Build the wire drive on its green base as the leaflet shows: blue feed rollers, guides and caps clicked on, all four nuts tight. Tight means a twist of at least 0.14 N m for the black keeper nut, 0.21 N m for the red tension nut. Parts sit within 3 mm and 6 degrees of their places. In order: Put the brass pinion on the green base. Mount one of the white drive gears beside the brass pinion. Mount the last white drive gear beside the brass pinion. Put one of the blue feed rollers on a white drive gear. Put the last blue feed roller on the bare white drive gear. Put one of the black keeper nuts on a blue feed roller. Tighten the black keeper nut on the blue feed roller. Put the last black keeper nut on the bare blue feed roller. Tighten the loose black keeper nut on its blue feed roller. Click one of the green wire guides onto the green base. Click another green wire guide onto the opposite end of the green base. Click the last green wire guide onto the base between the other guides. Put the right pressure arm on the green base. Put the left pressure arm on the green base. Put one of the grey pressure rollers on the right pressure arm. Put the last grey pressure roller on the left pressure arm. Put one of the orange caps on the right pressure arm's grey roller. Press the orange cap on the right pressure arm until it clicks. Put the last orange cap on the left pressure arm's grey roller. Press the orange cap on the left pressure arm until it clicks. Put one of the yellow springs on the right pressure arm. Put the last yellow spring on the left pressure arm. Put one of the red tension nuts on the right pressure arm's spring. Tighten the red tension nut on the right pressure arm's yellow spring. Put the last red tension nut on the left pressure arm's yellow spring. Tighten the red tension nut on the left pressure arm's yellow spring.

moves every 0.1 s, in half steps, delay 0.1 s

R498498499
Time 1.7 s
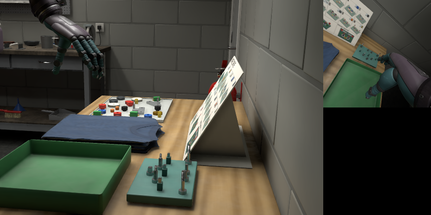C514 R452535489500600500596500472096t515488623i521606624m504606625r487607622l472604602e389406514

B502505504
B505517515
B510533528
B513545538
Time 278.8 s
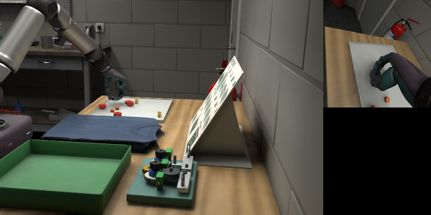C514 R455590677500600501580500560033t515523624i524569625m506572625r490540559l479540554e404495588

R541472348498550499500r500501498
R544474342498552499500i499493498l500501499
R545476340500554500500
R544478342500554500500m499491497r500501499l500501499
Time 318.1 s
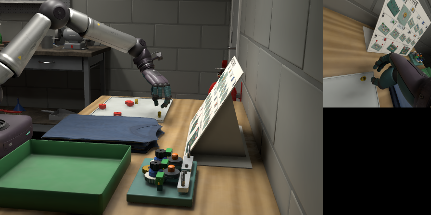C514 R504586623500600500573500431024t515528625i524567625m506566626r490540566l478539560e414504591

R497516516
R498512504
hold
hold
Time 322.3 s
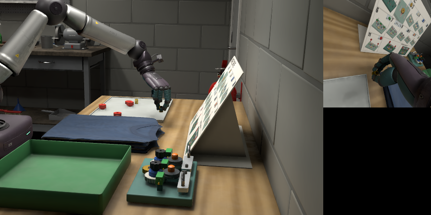C514 R505586609500600500573500432008t516536625i524558625m506558626r490541559l479540554e412499587

R508468335l500501499e485454421
R506472334t500508497m500496498r499501499l500501499
R507474332t500509497i499496499m500495498
R506476334r499501499
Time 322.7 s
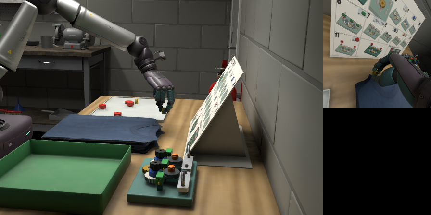C514 R507581581500600500573500431007t516536624i524558625m507558626r490542557l478542552e409491574

R507478332r500501499l500500499
R507480332
R507482332498502499500
R507482332
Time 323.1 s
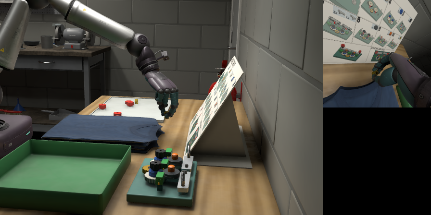C514 R509577553500600500573500431007t516536624i523559626m507558626r490543556l478542551e407487563

R507484332
R507484332
R507486332
R507488332
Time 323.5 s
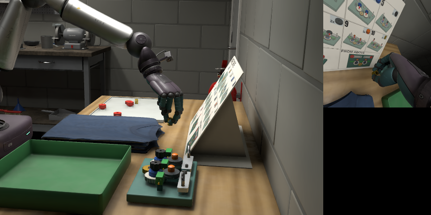C514 R511575525500600500572500431007t516536624i523559626m507558626r490543556l478542551e408486553

R508490330
R507492332500502500500
R507492332
R507494332
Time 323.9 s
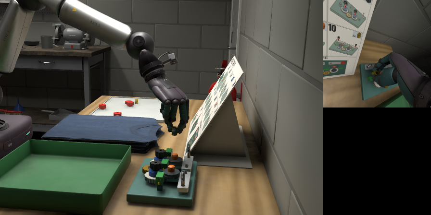C514 R512573496500600500572500431007t516536624i523559626m507558626r490543556l478542551e412488541

R506498334
R506502345
R505504360
R504508383
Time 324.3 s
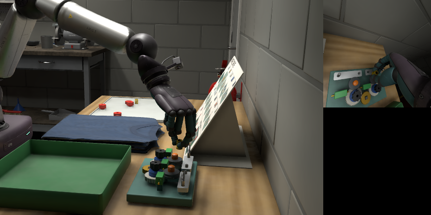C514 R514573469499600500572501430007t516536624i523559626m507558626r490543556l478542551e417493527

R503510405e514538434
R501514435
R501516459
R499514482
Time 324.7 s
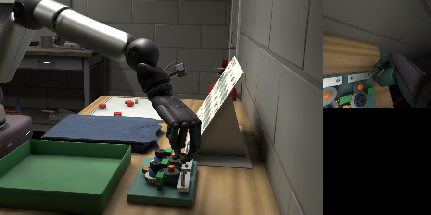C514 R515575454500600500572500430007t516536624i523559626m507558626r490543556l478542551e420500515

R499512493
hold
hold
hold
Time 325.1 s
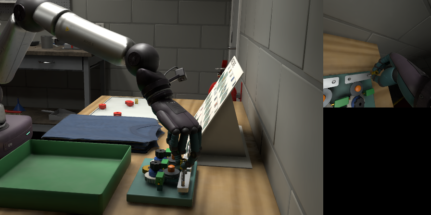C514 R515578452500600500572500430007t516536624i523559626m507558626r490543556l478542551e420501513

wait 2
R499498502
R498498504
hold
Rt499508498m499495498
hold
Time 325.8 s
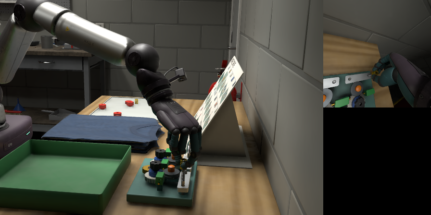C514 R515578452500600500572500430007t516536624i523559626m507558626r490543556l478542551e420501514

hold
R499500502
R498502504
R497506503
R497506501
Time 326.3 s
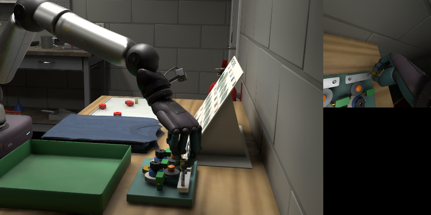C514 R515578452500600500572500430007t515536625i523558626m506557626r490543556l478542551e421501514

R497508501
R497508501
R497506501
hold
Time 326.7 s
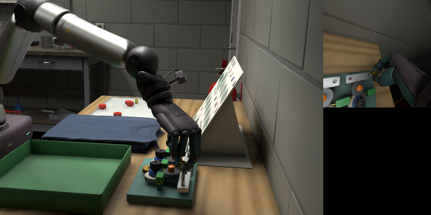C514 R515579453500600500572500430007t515536625i523558626m506557626r490543556l478542551e421501514

hold
hold
R499504502
R499512502
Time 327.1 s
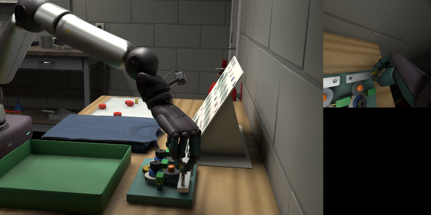C514 R515580453500600500572500430007t515536625i523558626m506557626r490543556l478542551e421501514

R499524502
R498532499
R497534501
R497530501
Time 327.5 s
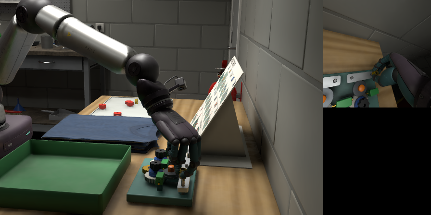C514 R515584453500600500572500430007t515536625i523558626m506557626r490543556l478542551e422502513

R497520501
R497512501
hold
hold
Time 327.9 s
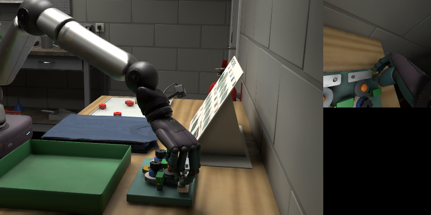C514 R515588453500600500572500430007t515536625i523558626m506557626r490543556l478542551e423503513

hold
Rt499504499i500498499m500498499
R500496500t500499500i500499500m500499500
R500490500t500498500i500502500m500502500
R499482502t500496500i500505500m500504500
